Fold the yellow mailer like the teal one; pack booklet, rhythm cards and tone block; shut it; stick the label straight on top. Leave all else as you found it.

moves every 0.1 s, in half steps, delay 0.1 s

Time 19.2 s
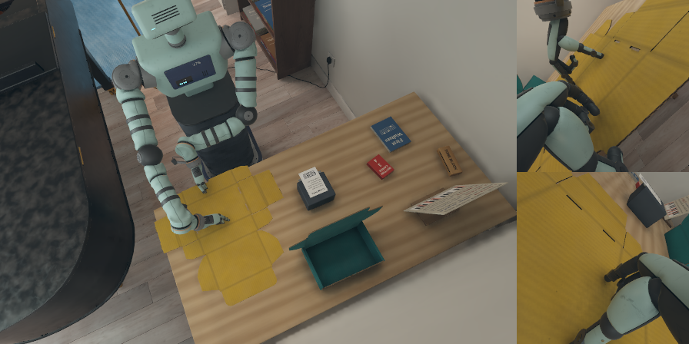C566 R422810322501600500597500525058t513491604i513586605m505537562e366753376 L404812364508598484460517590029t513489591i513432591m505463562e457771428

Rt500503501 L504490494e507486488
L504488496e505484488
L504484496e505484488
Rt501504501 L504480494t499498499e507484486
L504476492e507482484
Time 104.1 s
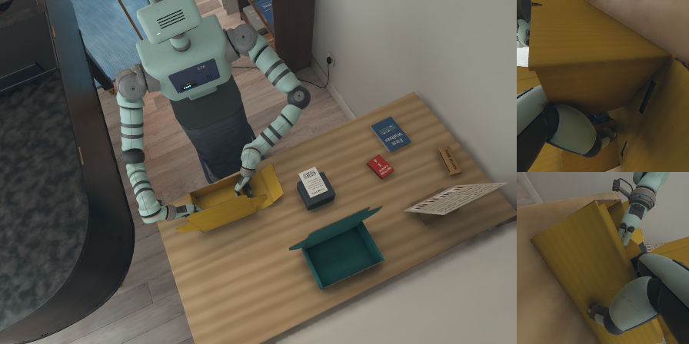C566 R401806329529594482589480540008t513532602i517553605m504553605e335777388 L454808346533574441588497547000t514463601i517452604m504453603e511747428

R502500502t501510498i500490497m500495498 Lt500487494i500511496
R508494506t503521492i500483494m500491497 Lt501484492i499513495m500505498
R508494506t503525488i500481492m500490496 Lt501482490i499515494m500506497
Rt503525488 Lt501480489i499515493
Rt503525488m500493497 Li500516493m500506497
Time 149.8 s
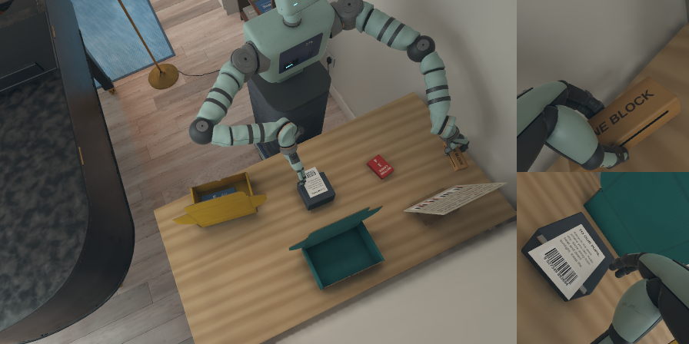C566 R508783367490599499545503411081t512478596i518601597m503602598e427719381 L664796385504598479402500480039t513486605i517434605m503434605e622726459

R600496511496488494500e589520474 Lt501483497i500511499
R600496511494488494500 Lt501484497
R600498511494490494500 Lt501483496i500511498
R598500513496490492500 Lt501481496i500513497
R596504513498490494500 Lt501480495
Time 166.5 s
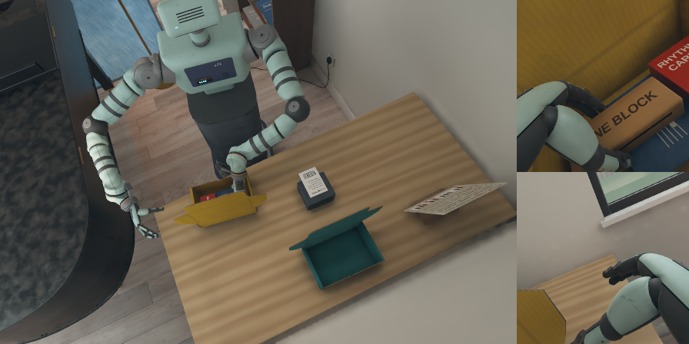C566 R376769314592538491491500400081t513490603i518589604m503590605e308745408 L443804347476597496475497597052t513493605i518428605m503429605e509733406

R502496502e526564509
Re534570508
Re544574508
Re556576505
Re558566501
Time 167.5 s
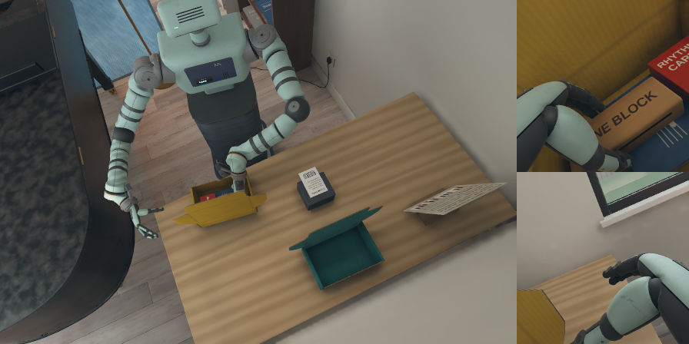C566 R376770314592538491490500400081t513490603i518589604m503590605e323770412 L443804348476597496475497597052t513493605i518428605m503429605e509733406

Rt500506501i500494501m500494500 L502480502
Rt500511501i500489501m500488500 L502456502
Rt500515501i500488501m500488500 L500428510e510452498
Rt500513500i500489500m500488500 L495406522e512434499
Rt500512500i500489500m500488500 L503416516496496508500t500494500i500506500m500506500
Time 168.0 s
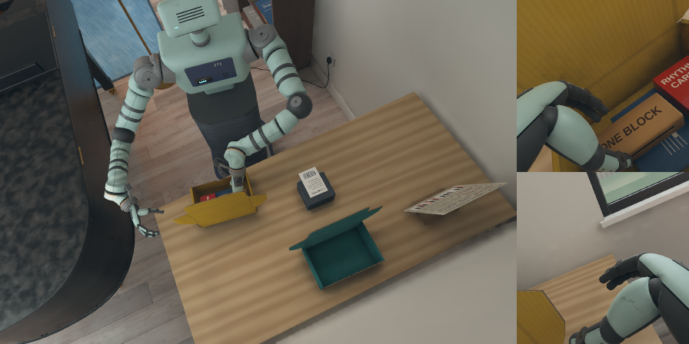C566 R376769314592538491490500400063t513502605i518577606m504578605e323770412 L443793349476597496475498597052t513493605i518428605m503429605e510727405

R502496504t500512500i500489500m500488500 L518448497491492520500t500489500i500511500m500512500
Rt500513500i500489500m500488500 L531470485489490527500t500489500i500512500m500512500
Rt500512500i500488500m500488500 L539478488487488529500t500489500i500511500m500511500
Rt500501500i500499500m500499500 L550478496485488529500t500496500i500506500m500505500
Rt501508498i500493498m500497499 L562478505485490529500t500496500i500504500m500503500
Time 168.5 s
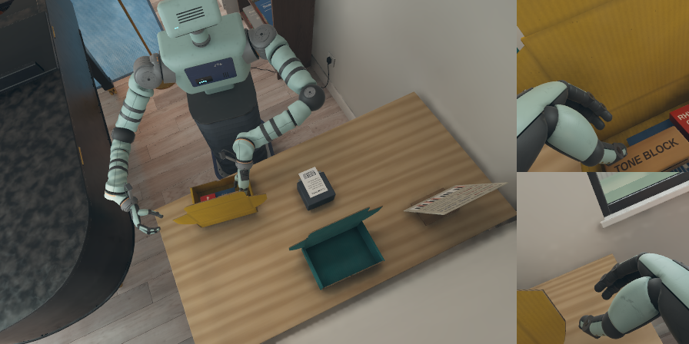C566 R376770314592538491491500400029t513519605i518561606m504561605e323771412 L449781347457589484467501594026t513481605i518441606m503442605e521723410

Rt500501500i500496500m500497500 L577478514484488531500t500499500
Rt500503500m500495500 L587478520484488531500t500492498i500506498m500504499e578516576
R508496502t500501501i500498501m500496501 L589480518485488529500t500498500i500501500m500501500
R516496501t500508498i500495498m500497499 L585482514487488529500
R522496501t502520494i500487496m500493498 L572484501487488529500
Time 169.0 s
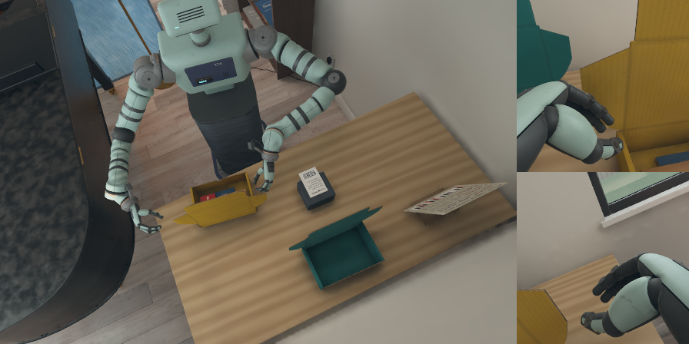C566 R378769314592538491491500400021t513523604i518556605m504557605e323771412 L472774350435568465455503589018t513476604i518446605m503445605e545729433

R524496501t499500500i501500500m500499500 L555484487485488529500
R524498499t499495502i500504502 L541486472485488529500
R522498499500500498500i500507502 L532488463485488529500
R518496501t500495501 L524490465487490527500e489564512
R514496503 L517492473489492520500e488558509
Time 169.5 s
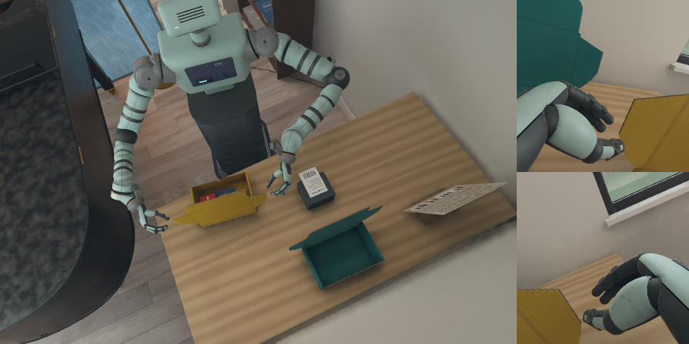C566 R383769314592537491490500400018t512525605i518555605m504555605e325771410 L482771343425545451446501584020t513477605i518445605m503445605e548738441

R510496502 L511494486493494512500e490536504
L504496496e494516502
hold
hold
hold
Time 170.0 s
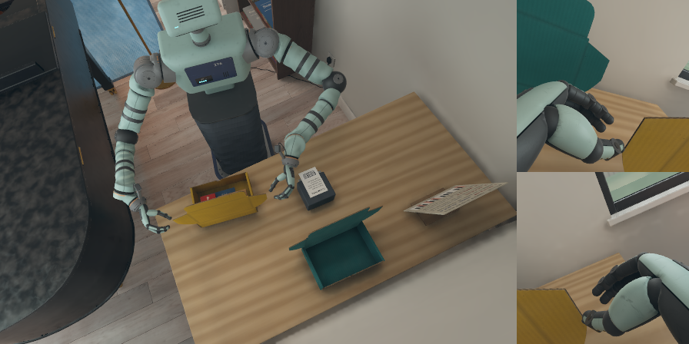C566 R385769314592537491491500400020t513523604i518556605m504555605e326771410 L484770339424538447443500582020t513477605i518445605m503445605e546746442

hold
R500498502
R498498502 L498496502
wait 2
R504496504 L494496502
R523496511500504500500 L472496499500498500500e483528487
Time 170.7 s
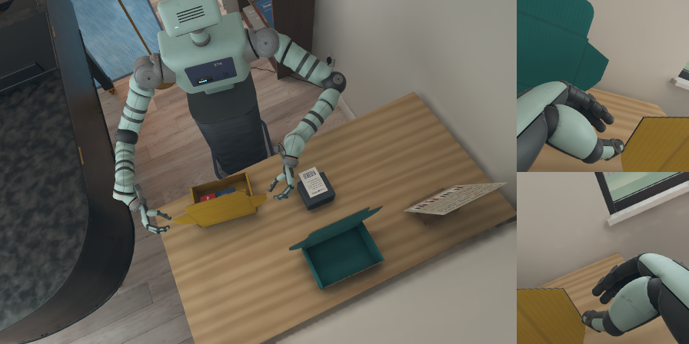C566 R385770314592537491490500400020t513523604i518556605m504555605e326771410 L484770339424538447443500582020t513477605i518445605m503445605e546746442

R543496518500506502500 L452496494500494500500e469544479
R543496516 L454496494e469532477
R531496512500502500500 L466496494e477516481
R516498509 L482498497e488508489
R506498504 L496498502e496502496
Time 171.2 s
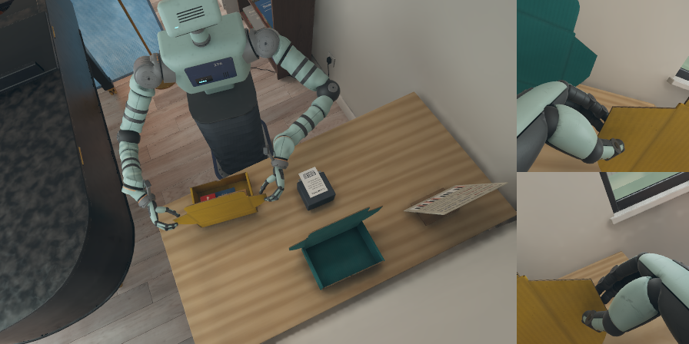C566 R393769316592538488487500401020t513523604i518556605m504555605e328773411 L475770337425538445441500581020t513477605i518445605m503445605e540753438

R502496502 Le500500498
Rt500503500i500497500m500497500 Lt500496500i500503500m500503500
Rt500505500i500495500m500495500 Lt500494500i500506500m500505500
Rm500495500 Lm500505500
Rt500504500i500495500m500494500 Lt500494500i500506500m500505500
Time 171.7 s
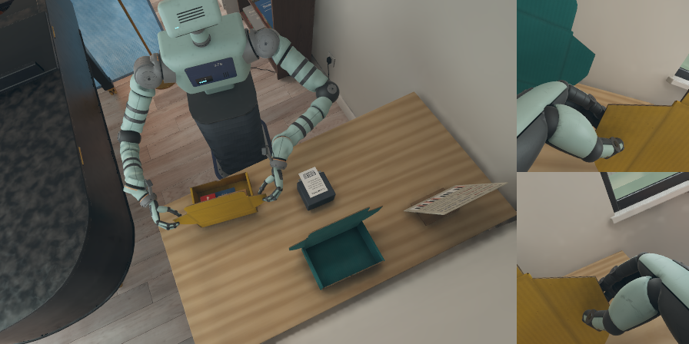C566 R394770317592538488487500401016t513525604i518553605m504554606e328774411 L474770337425538445441500581015t513475605i518447606m503447605e540754437

Rt500504500i500495500m500494500 Lt500494500i500506500m500505500
Rt500504500i500495500m500494500 Lt500495500i500506500m500505500
Rt500504500i500494500m500499499 Lt500494500i500506500m500506500
Rt500504500i500494500 Lt500494498i499504498m500502499
Rt500502500m500499499 Lt502483493i499511495m500505497
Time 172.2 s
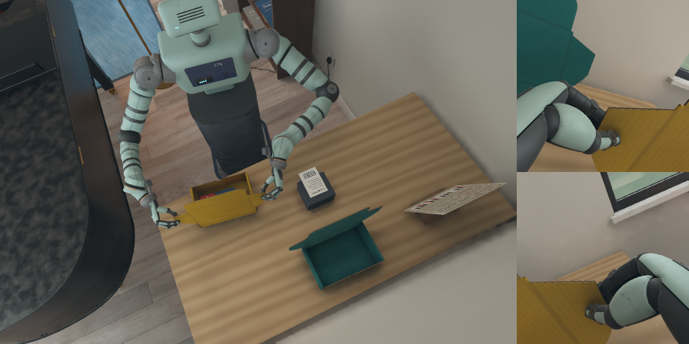C566 R394770317592538488487500401003t513531605i518546606m504547606e328774411 L474770337425538445441500581002t513468605i518455606m503453606e540753437

Rt501510496i499493496m500493498 Lt503473486i498517491m501508495
Rt503521490i498486492m500490496 Lt504470483i498518490m501510494
Rt504529484i498482489m501489495 Lt504471484i498519490m501511494
R500496504500502500500 L500496504498498500500
R497498512500514500500m501489495 L495496512498486500500i498520490
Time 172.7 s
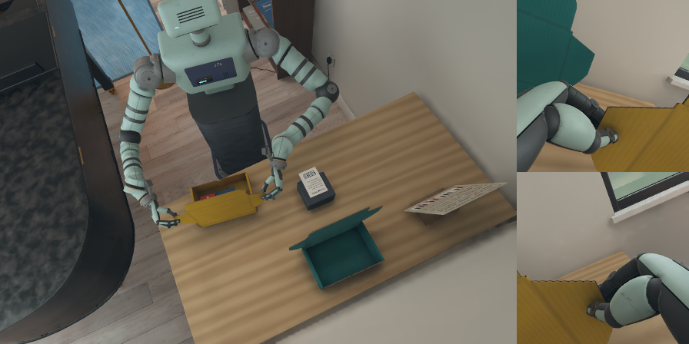C566 R394770317592538488487500401000t513534604i517543605m503546605e328774411 L474770337425538445441500581000t513465604i518456605m504454605e539754437

R499498520500526500500t504526486m499489494 L493498520500474500500e467560510
R501496526500532500500m499488494 L489496523500468500500e449580514
R501496528498534500500 L487496521500464500500e433586511
R505498526498538500500 L485498521500462500500e413590510
R509498526500538500500 L481498521498462500500e395590511
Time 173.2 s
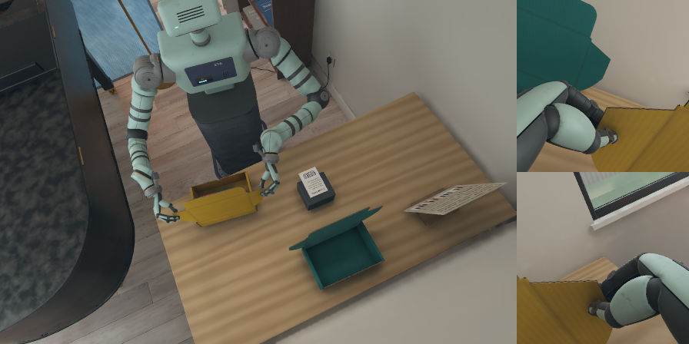C566 R394770321587538468465500406000t512535603i518543605m504546606e333782418 L472770341440538430424500565000t512465604i517456605m505453605e530769440

R511496529500532498500 L477496521498466502500e393574511
R515496531500524498500t505525487m499486493 L473496519498474502500e403554509
R519496529500514500500 L469496517500486500500t506473485i499520489m500512493e424536508
R523496527 L467498514500494500500e448520504
R527496523500502500500 L465498510
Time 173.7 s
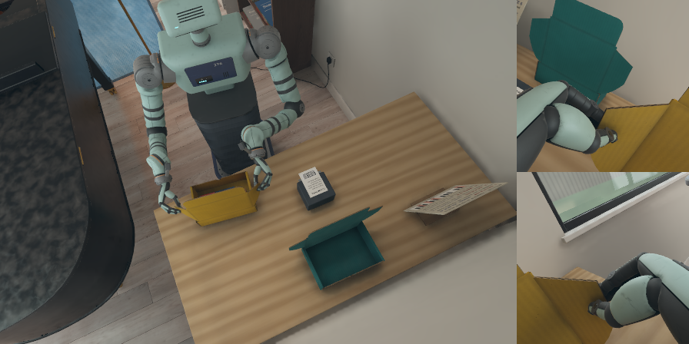C566 R395770327575538446442500419000t513535603i518544605m506545605e350793428 L468770346460538416410500543000t512464604i517456606m505454605e506787444

R529496521t503520490i499486493m498491494 L466496506t503479490i499516492m498508496
R531496521t500508497i500495498m499498499 L464496506500500500500t500492497i500505498m498503499
R533496522t499501499i501501500m500502500 L462496506t499499499i500499500m500499500
R535498520500500500500t499501499i502502500m501502501e512504503 L458498502t499500499i499499500m500498500
R537498518t499501499i500501500m501502501e500500496 L458498498498502500500t498500499i499500500m501498500
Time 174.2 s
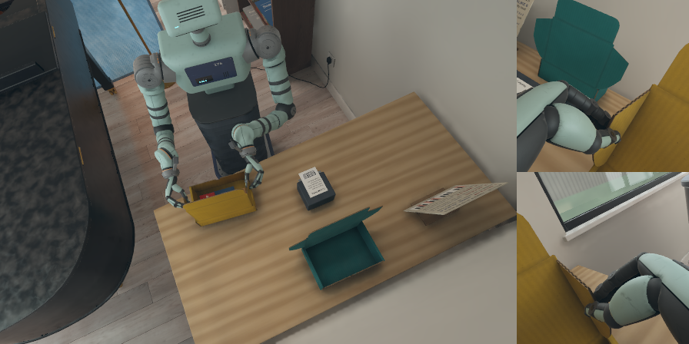C566 R401770332574538444440500420002t515531605i517545605m506545605e356795431 L460770348463538415409500540001t515468605i518453606m506454605e497789444

R539498514t499502499i500500499m501501500e498496490 L460498494500500500500t498499499i500501499m500499499
R536496510500498500500t498499499i500502499m500504499e504498492 L466498490t498501499i500497499m500496500
R512498507t498494499i500505498m500509499e496498496 L488500499t498506499i500494498m500491500
R486498501500496500500t499498500i499501499m498502500 L512498511498506500500t498501499i500502497m499498500
R472498491500490500500t500494500i499506499m498505500 L530496505498510500500t499505499i500497497m498495500
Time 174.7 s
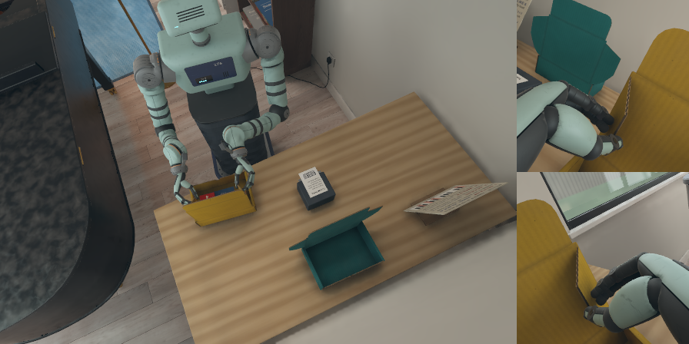C566 R408770335573538443439500421013t513527604i518553605m507552606e357795431 L453770347463538415408500539015t513474605i517444606m507447605e491789442

R467498478500484500500t500496501i499506500m498503500 L540498498500516500500t500504500i500497498m498497500e564488503
R465498478500478500500t500496500i500507499m498504499 L542498500500522500500e580482506
R463498488500474500500i500504500 L542496506500526500500i501497500m498498500e583480514
R458496500500472500500i500500501 L539496518500526500500i500500501e585478524
R458494508498472502500t500496500i500501501m499503500 L535494528500526500500t500505500i500498501m499496500e585470526
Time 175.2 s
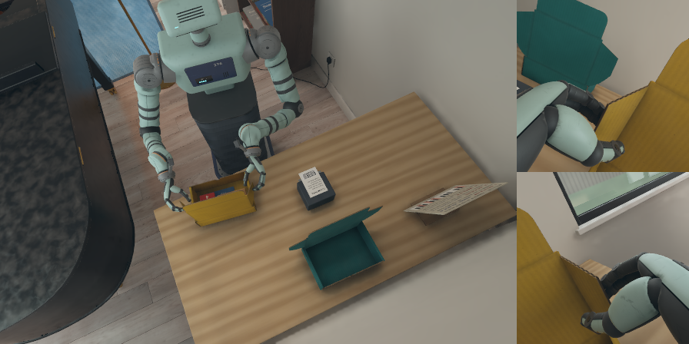C566 R398770331583538459455500411026t513521604i517561604m504558605e334787426 L463770348448537423417500556026t512479604i518440604m504441605e513785447

R464490502498472510500t500491500i500506501m499509500 L531492521502528492500t500510500i500492501m500491500
R470488493497472518500t500490500i500508500m500510500 L532490510507528482500i500492501m500491500
R475488487497472522500 L532488502509528478500
R477490487497472524500 L528488499507528476500
R480488489495474524500m500501500 L522488499507528476500
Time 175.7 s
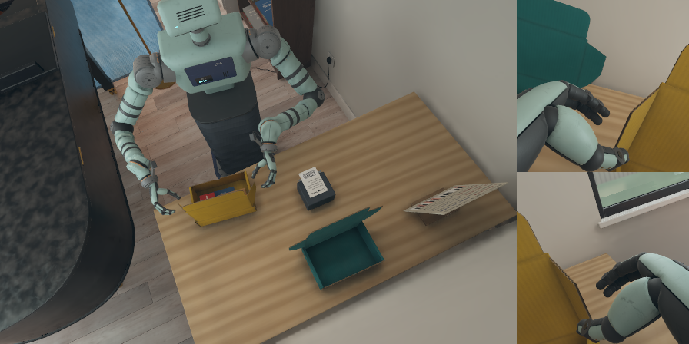C566 R390769331585547478478495403043t512512604i517568605m504568605e316771421 L471769352436547439433505574043t512488604i518432605m503432605e530774448

R488488491495474524500 L516488497509528478500
R498488492497472524500 L508490492509528478500
R506490490497472524500 L503490488507528478500
R513492489495472524500 L499492486507528478500
R516492491495472524500 L495492486507528478500
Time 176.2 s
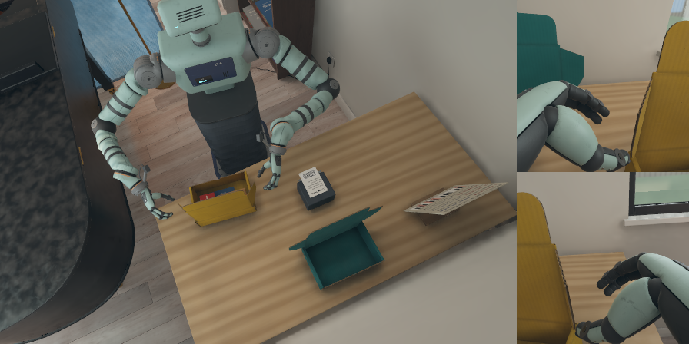C566 R387767328576565497506489401046t513510604i517569605m504569605e310754412 L474767350435565460457512590045t512489604i518432605m503432605e542756443

R514490491497472524500 L493492486509528476500
R514490491497472524500 L493490486509528476500
R516492493495472522500 L493490486507528478500
R516492493495472522500 L493492486507528478500
R516492491495474524500 L493494486507528476500
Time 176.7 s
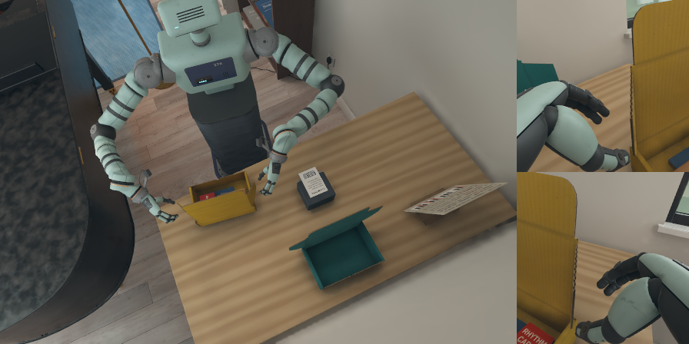C566 R391767325558580513535489407046t513510604i517569605m504569605e316749401 L472767346443580482485511598045t512489604i518432605m503432605e542740434

R516492491497474524500 L493492486507528476500
R516492493497472524500 L491492486509528478500
R514492493495474522500 L491492488507526480500
R510494496497484514500 L494494494503516488500
hold
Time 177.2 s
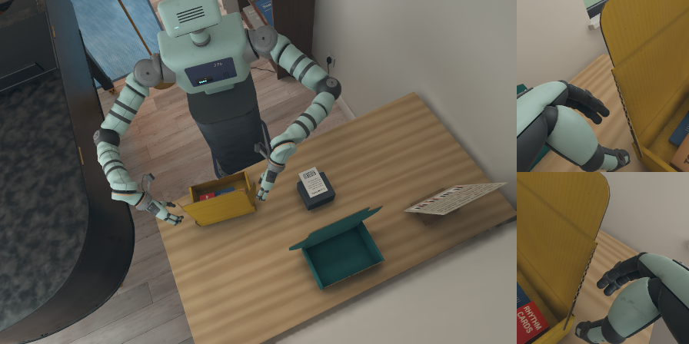C566 R394766322535591521559496420046t513510604i517569605m504569605e325743391 L471766342459591502513504599045t512489604i518432605m503432605e537732424

L500496504500500498500
hold
hold
R521498513 L470498499
R541498524 L442498497
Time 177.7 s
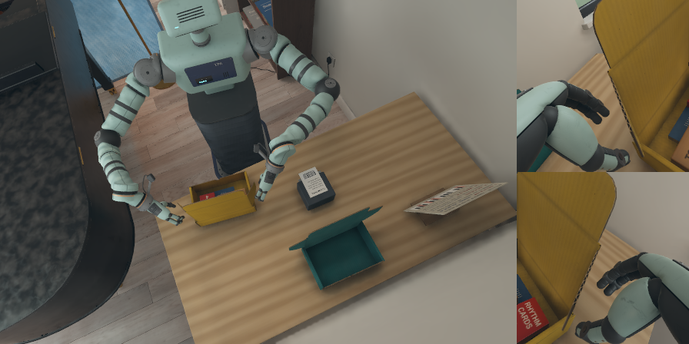C566 R395766322532592522561498421046t513510604i517569605m504569605e326742390 L470766342461592503515503599045t512489604i518432605m503432605e536731423

R545498526496500498500 L440498499496500500500
R541498526492500496500i501500500 L450498502492500500500t501500500
R525500529486500493500 L465502512486500501500
R511504531482500491500 L479504523480502501500
R500508534486498491500i501498500 L486508531482502499500
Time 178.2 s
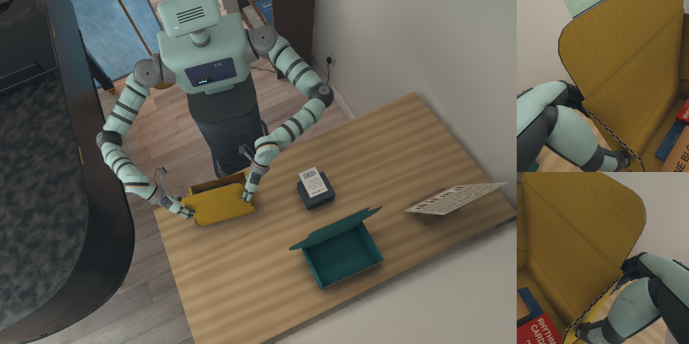C566 R404767328535592516561491421047t512509604i518570605m504569605e326745392 L457767342461592498515508599047t512491604i517431605m503432605e531733419

R496512534490496494500t501501500 L488512533488502499500t502499501
R494516532492496496500 L492516532492504500500
R495518530492496498500t502501500m500501500 L493520530492504500500i501500500m500499500
R495520528492496496500 L493520528492502500500t502499500
R495522528492498496500i499499500e491530528 L493522526492502502500t502500500
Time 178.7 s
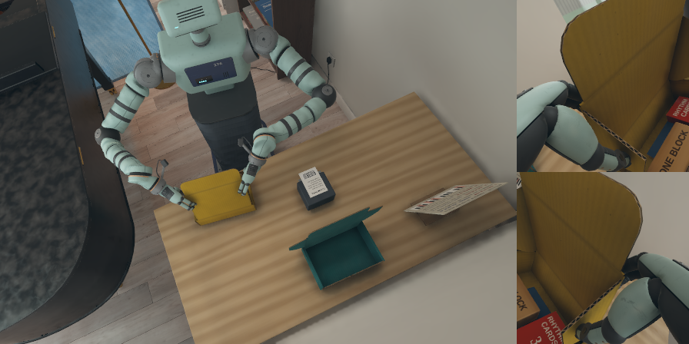C566 R404771336539592507562480424048t512509604i518570605m504569605e319751400 L454771349462591488518520596047t512491605i518430605m503431605e534740423

R495524526492498496500t502501501i499499501m500501500 L493524526490502502500m500499500
R495526524492498496500t502500501i499499501m500502500 L495524524490502500500t502501500i500499500m500498500
R497526522492498496500t502499501 L495526522490502500500e503528516
R497528520492498494500t503498500i500499500m500502500 L495528520490502502500t503502499i499499499m500498500
R497530516492500494500 L495528518490502502500
